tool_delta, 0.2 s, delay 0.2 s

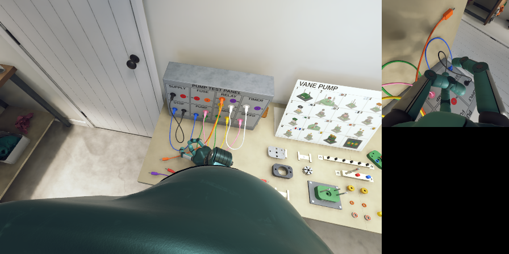R -14 764 322, -59 53 61, -37 -85 38, 35, tips 0 29 107, 21 12 152, -21 12 152. Base. Head 18 61. Camera 1713, 0 87 49, 100 0 0

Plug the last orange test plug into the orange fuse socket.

R545493538506529480499t500500499i500500500m500499499 B500500500 E499500
